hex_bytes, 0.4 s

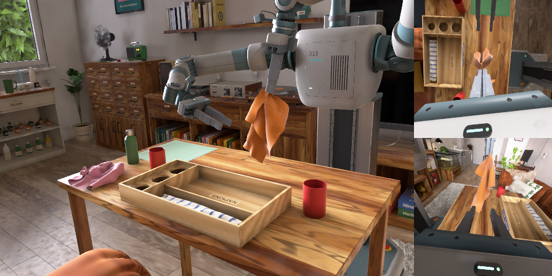R 39 297 1180, 71 36 -60, -64 0 -76, 45. L 186 166 1065, -20 97 12, 48 -1 88, 2. Base. Camera 460, -2 28 96, 100 6 0

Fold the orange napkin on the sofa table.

87B7CC81B80382F803A6480A7DA7DD8997B757BFFF800800800
